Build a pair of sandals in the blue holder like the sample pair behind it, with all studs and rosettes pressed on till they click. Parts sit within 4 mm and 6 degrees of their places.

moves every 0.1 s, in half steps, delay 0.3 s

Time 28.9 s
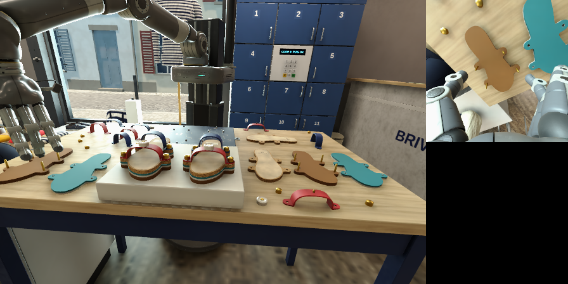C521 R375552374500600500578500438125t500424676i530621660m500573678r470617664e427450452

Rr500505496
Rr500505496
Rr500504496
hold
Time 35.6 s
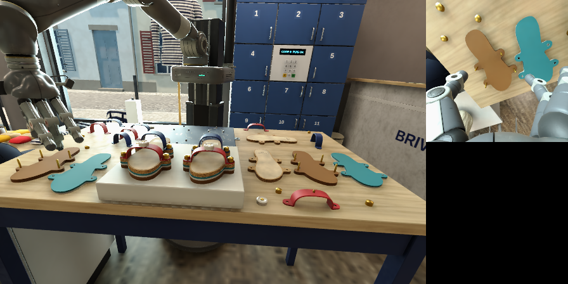C521 R383550376501600500584499446125t500425676i530624657m500573678r470625657e430441453

hold
hold
hold
hold
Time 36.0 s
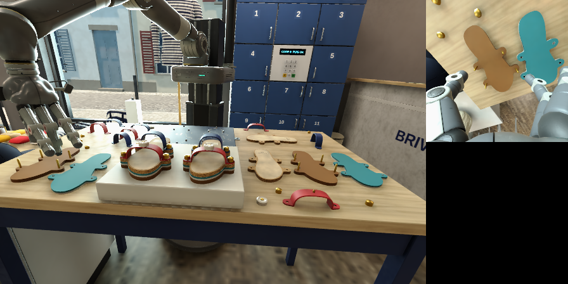C521 R382552376500600500584500446125t500425676i530624657m500573678r470625657e430442453

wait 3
R500516498
R500534498
R500544500
R500540500500502500500
R502528500
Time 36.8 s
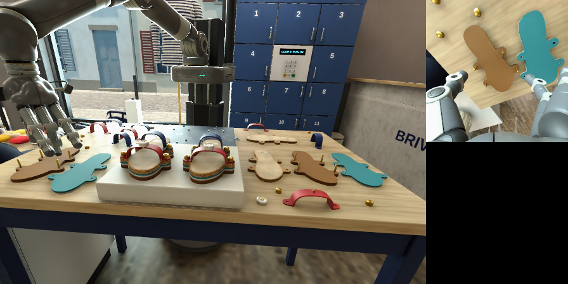C521 R383554376500600500584500446125t500425676i530624657m500573678r470625657e430444452

R502516500500500500500
R500506500
hold
R500500500t500506500m500497500
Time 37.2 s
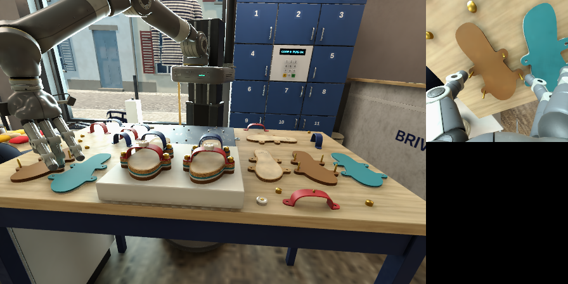C521 R383562376500600500584500446125t500425676i530624657m500573678r470625657e429448451

Rt500507500m500489500
Rt500510500
Rt500501500i500499501m500499500r500499500
Rt500500501i500494505m500501501r500496503
